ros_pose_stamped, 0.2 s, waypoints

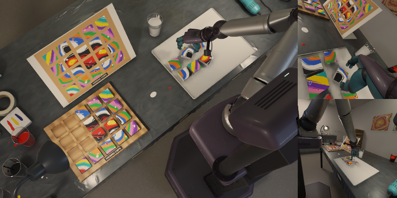R 488 -72 54, 0 0 -100, 75 66 0, 56, tips 14 15 125, 21 86 125, 4 86 125, -10 43 56, -22 42 51. Base. Camera -64 463 1448, 29 -17 -94, -51 -86 0
pose: {position: {x: 0.4876, y: -0.0717, z: 0.0544}, orientation: {x: 0.410, y: 0.912, z: 0.000, w: 0.002}}
gripper: {position: 0.0557}
thumb: {thumb_x: 0.0145, thumb_y: 0.0149, thumb_z: 0.1246}
index: {index_x: 0.0211, index_y: 0.0855, index_z: 0.1253}
middle: {middle_x: 0.0041, middle_y: 0.0856, middle_z: 0.1252}
ring: {ring_x: -0.0104, ring_y: 0.0432, ring_z: 0.0560}
little: {little_x: -0.0224, little_y: 0.0420, little_z: 0.0509}
base: {forward: 0.0000, left: 0.0000, turn_left: 0.000}

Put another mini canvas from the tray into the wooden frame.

pose: {position: {x: 0.4876, y: -0.0715, z: 0.0458}, orientation: {x: 0.410, y: 0.912, z: 0.000, w: 0.002}}
gripper: {position: 0.0566}
thumb: {thumb_x: 0.0155, thumb_y: 0.0109, thumb_z: 0.1246}
index: {index_x: 0.0241, index_y: 0.0825, index_z: 0.1253}
middle: {middle_x: 0.0061, middle_y: 0.0826, middle_z: 0.1252}
ring: {ring_x: -0.0104, ring_y: 0.0412, ring_z: 0.0630}
little: {little_x: -0.0214, little_y: 0.0400, little_z: 0.0569}
